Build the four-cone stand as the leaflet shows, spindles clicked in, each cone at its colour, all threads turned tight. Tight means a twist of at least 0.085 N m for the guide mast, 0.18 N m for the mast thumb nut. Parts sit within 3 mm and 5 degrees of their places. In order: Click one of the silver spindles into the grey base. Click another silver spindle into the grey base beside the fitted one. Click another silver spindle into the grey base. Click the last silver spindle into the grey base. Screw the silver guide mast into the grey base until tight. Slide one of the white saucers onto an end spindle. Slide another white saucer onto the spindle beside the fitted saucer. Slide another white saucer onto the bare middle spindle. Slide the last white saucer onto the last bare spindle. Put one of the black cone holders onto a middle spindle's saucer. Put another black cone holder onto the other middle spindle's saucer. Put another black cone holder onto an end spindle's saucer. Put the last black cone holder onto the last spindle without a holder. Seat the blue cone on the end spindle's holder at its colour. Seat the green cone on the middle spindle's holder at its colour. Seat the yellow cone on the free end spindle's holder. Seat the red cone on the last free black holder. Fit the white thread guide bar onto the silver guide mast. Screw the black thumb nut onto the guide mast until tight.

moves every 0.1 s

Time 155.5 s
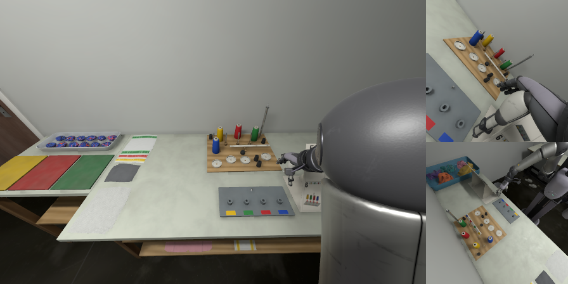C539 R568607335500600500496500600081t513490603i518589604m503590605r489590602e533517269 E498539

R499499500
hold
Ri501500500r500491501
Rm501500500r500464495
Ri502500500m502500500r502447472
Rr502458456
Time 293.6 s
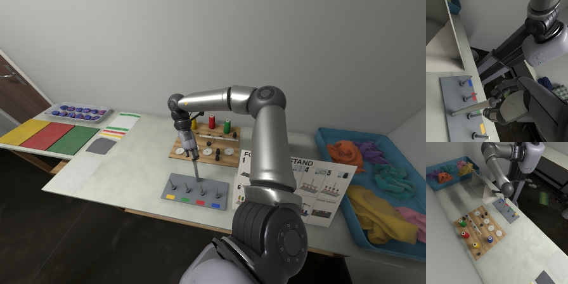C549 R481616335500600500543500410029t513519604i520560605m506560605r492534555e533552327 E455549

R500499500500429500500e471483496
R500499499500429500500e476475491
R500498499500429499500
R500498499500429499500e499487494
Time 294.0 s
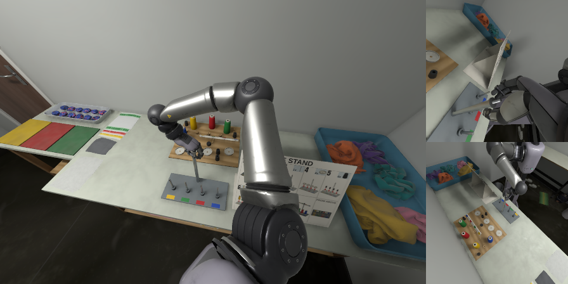C549 R481616335500600500596500473029t513519604i520560605m506560605r492534555e524545325 E455549

R500499500500429499500
R499499500500429500500
R499499500500429500500
R499499499500429500500
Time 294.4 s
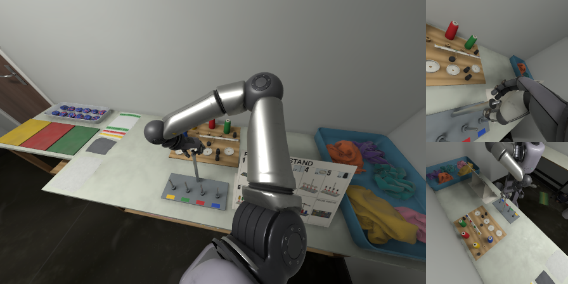C549 R481616336500600500584500555029t513519604i520560605m506560605r492534555e530543324 E455549

R499499498500429500500
R499499498500429500500
R499499498500429500500
R499499498501430499500e574561487
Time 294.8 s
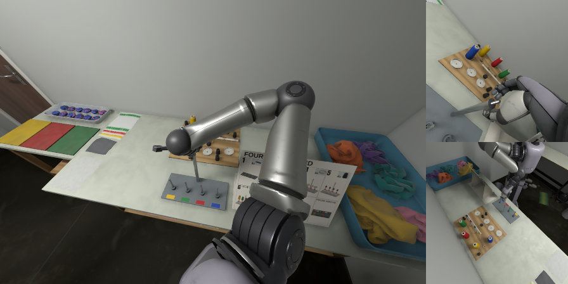C549 R481616336500600499514501599029t513519604i520560605m506560605r492534555e550549322 E455549

R497499497501431500500
R497500498501433500500
R498500499501438500500e539579474
R499500500502447500500
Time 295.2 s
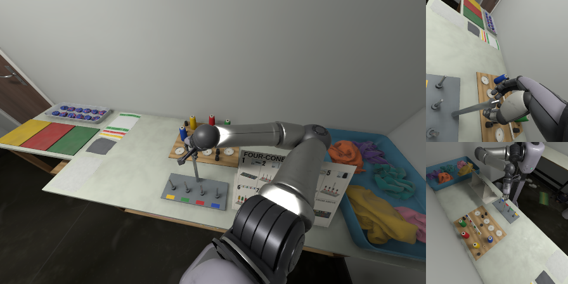C549 R479616335500600499438501579029t513519604i520560605m506560605r492534555e569577315 E455549

R500499501502459500500
R500499500501476501500
hold
R499500499500497500500
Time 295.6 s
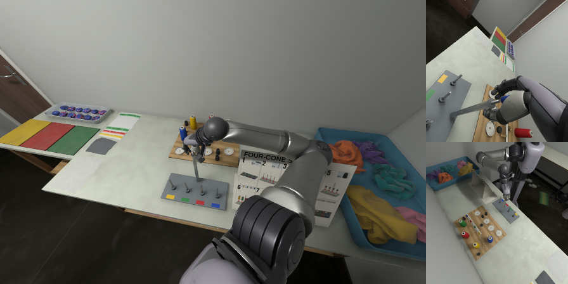C549 R480615335500600500414500552029t513519604i520560605m506560605r492534555e573585311 E455549

hold
hold
Rt500502500m500498500
Rt500505500i500491500m500495500
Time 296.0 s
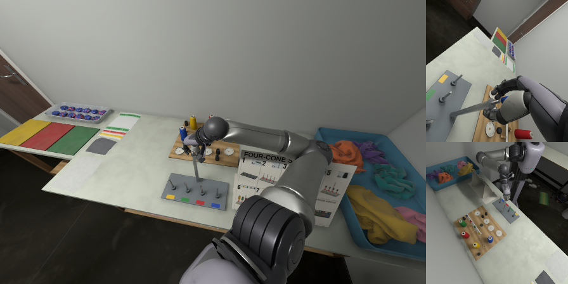C549 R480615335500600500414500551027t513520604i520560605m506559605r492534555e573584311 E455549

Rt500505500
Rt500505500i500496500m500495500
Rt500499500i500497500m500495500
Rt500506498m500498499
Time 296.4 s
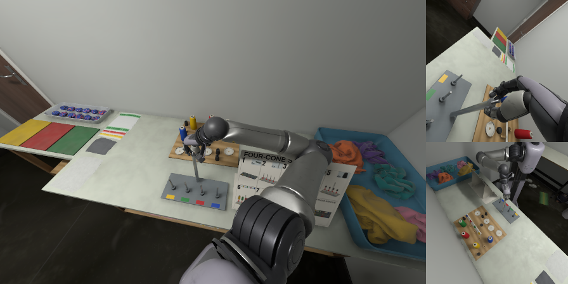C549 R480615335500600500414500551017t513522605i520552605m506552605r492534555e573584311 E455549

Rt502519494i499492498m499494497r500500498
Rt503531486i498487494m499488493
R499499500t504534483i497484493m499486493r500500497
R499499501500509500500t504532484i497486493
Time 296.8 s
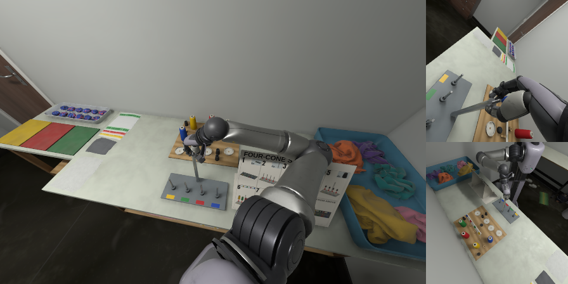C549 R480616335500600500414500551011t513527604i520549604m505551604r492534553e573584311 E455549

R499499501500522500500t504532484i497485493m499485493r500500498
R498499501500540499500t503530486i497485494m500486494r500500498
R499499501500555499500t502528487i497487495m501488494r500500498
R499500502501565500500t502524490i497489496m501490496r500500498
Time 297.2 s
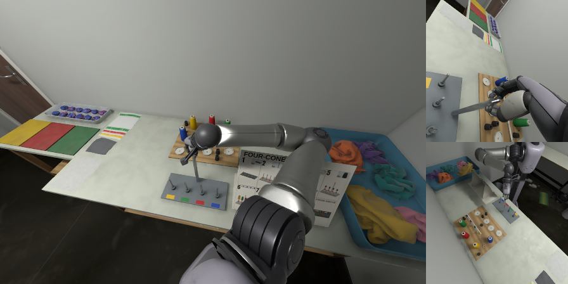C549 R480616335501600499448502586011t513527604i520550605m505551604r492534550e569576315 E455549

R499500502501570500500t501520492i498491496m500492496r500500498
R499500502502572500500t501517494i498492497m500493497r500501498e431431524
R500500502502573500500t500515495i498493498m500494498
R500500501501572500500t500515495i498494498m500495498r500501499
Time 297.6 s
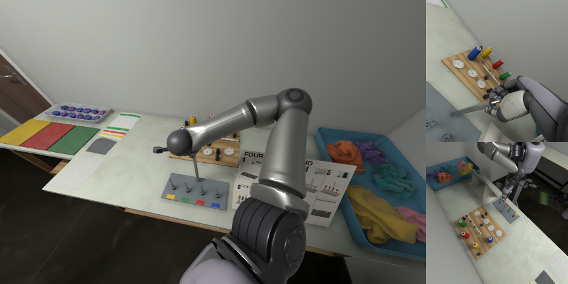C549 R481616336501600500530500595012t513525604i520549605m505551604r492535548e548552324 E455549

R500500500501572500500r500501499e438474505
R501500499500572500500e444473497
R501500499500572500500t502517494i499494498m500494497e454479495
R501499499501572500500t503520493i499493497m500492497e463484494
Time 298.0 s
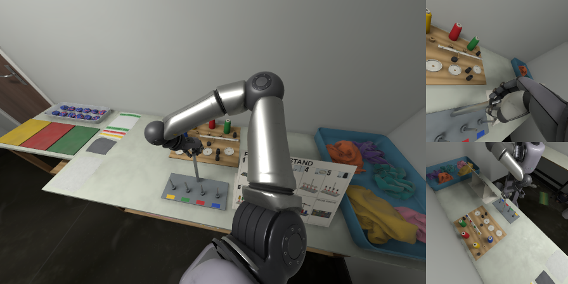C549 R481616336500600500592500540012t511526604i520549605m505552604r492536547e529543324 E455549

R500500499500573500500t504521492i499491497m500491496
R500499498500572500500t504522492
R500500498500572500500m500490496
R500500498500571500500t504521492
